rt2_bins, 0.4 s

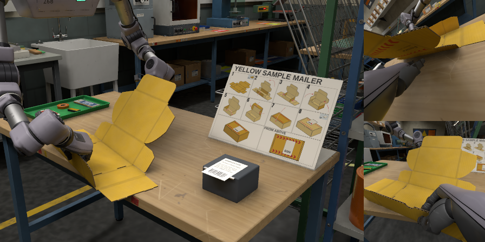R 369 -153 843, -53 2 -85, 3 100 0, 0, tips 16 35 123, 20 47 123, 5 48 124, -11 49 122, -29 50 109. L 241 220 843, 0 0 -100, -62 79 0, 29, tips 56 -104 74, 30 -143 97, 5 -153 102, -20 -145 97, -44 -122 86. Base. Camera 1404 -601 1342, -71 62 -33, 65 76 0

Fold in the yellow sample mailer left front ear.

0 128 128 128 128 128 128 255 128 128 128 128 128 128 128 128 128 128 128 128 128 128 128 128 128 128 128 128 128 176 128 128 128 128 128 128 128 128 128 128 128 128 128 128 128 121 138 119
